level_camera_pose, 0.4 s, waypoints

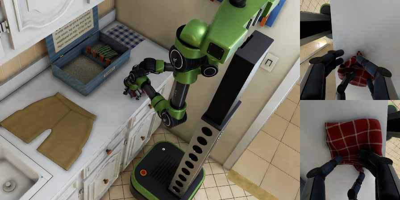R 144 1507 1353, 0 100 -5, 74 -3 -68, 37, tips 0 -28 146, 12 26 147, -12 26 147. L 138 1506 1267, 29 96 4, -82 23 52, 30, tips 0 24 146, 12 -23 147, -12 -23 147. Base. Camera 1539, 12 77 63, 99 -15 0
R536877588500600495574497432037t500500500i500500500m500500500 L534877567529596504418523552030t500500500i500500500m500500500 B500500500

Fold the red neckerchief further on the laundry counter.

R536880588500600495574497432037t500501500 L535880567
